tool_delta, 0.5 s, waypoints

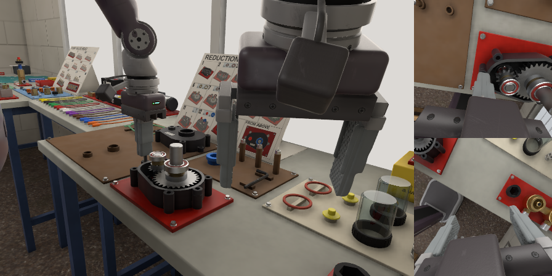R 75 111 250, 3 95 30, 99 0 -10, 94. L -128 215 589, 1 100 -1, 70 -1 -72, 0. Base. Camera 1168, 1 30 95, 100 -3 0

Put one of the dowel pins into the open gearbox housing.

R500500500 L498499511500500500500 B500500500
